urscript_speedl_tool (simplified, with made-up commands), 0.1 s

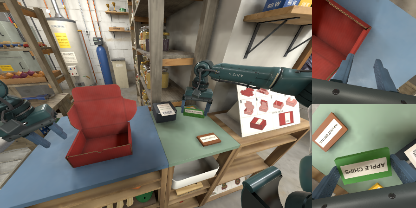R 189 299 427, 0 100 0, -97 -1 25, 98. L -351 291 247, 16 98 15, -82 22 -53, 41. Base. Camera 405, 0 51 86, 100 0 0

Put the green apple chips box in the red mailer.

right: speedl(in_tool([0.150, 0.186, -0.001, 0.03, 0.03, -0.26]), a=5)
right: rq_move(32)
left: speedl(in_tool([-0.011, 0.026, -0.021, 0.19, 0.45, -0.51]), a=5)
left: rq_move(159)
set_base([0.000, 0.000, 0.00])
